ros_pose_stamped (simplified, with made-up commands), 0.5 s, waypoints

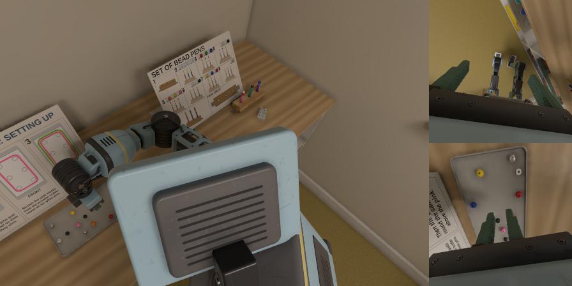R 556 -238 858, 0 0 -100, -78 63 0, 21. L 340 135 1044, 0 0 -100, 0 -100 0, 110. Base. Camera 217 66 1741, -4 -55 -83, -100 -5 8
right_pose: {position: {x: 0.5560, y: -0.2383, z: 0.8581}, orientation: {x: 0.433, y: -0.901, z: 0.002, w: 0.001}}
right_gripper: {position: 0.0212}
left_pose: {position: {x: 0.3395, y: 0.1352, z: 1.0442}, orientation: {x: 1.000, y: 0.000, z: 0.000, w: 0.000}}
left_gripper: {position: 0.1100}
base: {forward: 0.0000, left: 0.0000, turn_left: 0.000}

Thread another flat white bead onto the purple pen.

right_pose: {position: {x: 0.6538, y: -0.1323, z: 0.8269}, orientation: {x: 0.396, y: -0.918, z: 0.001, w: -0.002}}
left_pose: {position: {x: 0.3395, y: 0.1354, z: 1.0443}, orientation: {x: 1.000, y: 0.000, z: 0.000, w: 0.001}}
